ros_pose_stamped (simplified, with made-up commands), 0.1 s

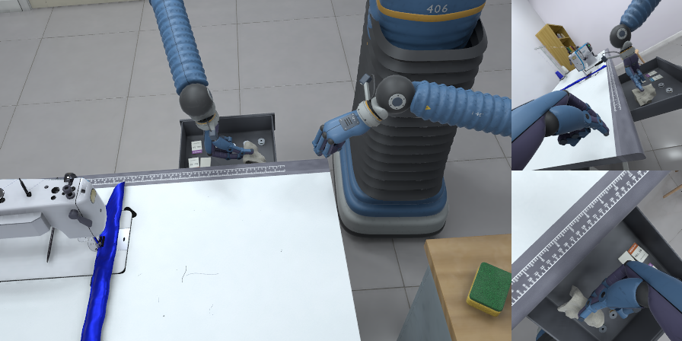R 423 -552 60, -5 80 -60, 5 -60 -80, 3, tips 16 19 145, 16 38 141, 7 38 69, -9 36 58. L 521 -330 183, -11 -25 -96, -42 89 -18, 0, tips 18 -43 142, 16 -55 144, 4 -35 75, -9 -32 66. Camera 1383 -429 1148, -64 -6 -77, -3 100 -5
right_pose: {position: {x: 0.4232, y: -0.5519, z: 0.0601}, orientation: {x: -0.894, y: -0.034, z: 0.012, w: 0.446}}
right_gripper: {position: 0.0034}
right_thumb: {thumb_x: 0.0156, thumb_y: 0.0195, thumb_z: 0.1451}
right_index: {index_x: 0.0161, index_y: 0.0377, index_z: 0.1408}
right_middle: {middle_x: 0.0068, middle_y: 0.0381, middle_z: 0.0685}
right_ring: {ring_x: -0.0088, ring_y: 0.0355, ring_z: 0.0577}
left_pose: {position: {x: 0.5214, y: -0.3303, z: 0.1832}, orientation: {x: 0.205, y: -0.969, z: 0.111, w: 0.081}}
left_gripper: {position: 0.0000}
left_thumb: {thumb_x: 0.0176, thumb_y: -0.0434, thumb_z: 0.1422}
left_index: {index_x: 0.0162, index_y: -0.0547, index_z: 0.1444}
left_middle: {middle_x: 0.0045, middle_y: -0.0350, middle_z: 0.0751}
left_ring: {ring_x: -0.0089, ring_y: -0.0324, ring_z: 0.0656}

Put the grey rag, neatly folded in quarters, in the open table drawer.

right_pose: {position: {x: 0.4222, y: -0.5707, z: 0.0375}, orientation: {x: -0.913, y: -0.034, z: 0.013, w: 0.406}}
right_gripper: {position: 0.0002}
right_thumb: {thumb_x: 0.0157, thumb_y: 0.0323, thumb_z: 0.1454}
right_index: {index_x: 0.0182, index_y: 0.0276, index_z: 0.1356}
right_middle: {middle_x: 0.0068, middle_y: 0.0376, middle_z: 0.0668}
right_ring: {ring_x: -0.0088, ring_y: 0.0356, ring_z: 0.0577}
left_pose: {position: {x: 0.5196, y: -0.3301, z: 0.1806}, orientation: {x: 0.205, y: -0.969, z: 0.108, w: 0.084}}
left_thumb: {thumb_x: 0.0166, thumb_y: -0.0354, thumb_z: 0.1402}
left_index: {index_x: 0.0164, index_y: -0.0501, index_z: 0.1428}
left_middle: {middle_x: 0.0044, middle_y: -0.0351, middle_z: 0.0755}
left_ring: {ring_x: -0.0089, ring_y: -0.0324, ring_z: 0.0657}
